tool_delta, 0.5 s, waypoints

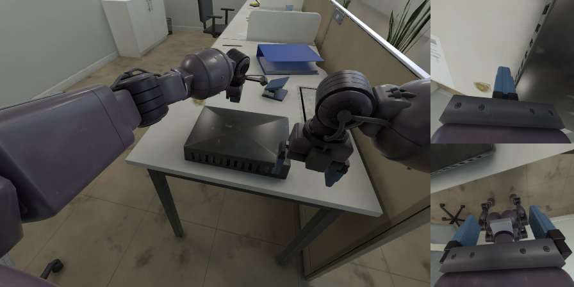R 191 325 243, 0 100 0, 95 0 -31, 94. L 80 404 657, 8 95 31, -23 32 -92, 0. Camera 499, 0 71 71, 100 0 0

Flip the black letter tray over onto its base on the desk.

R500500500 L492520538500500500500
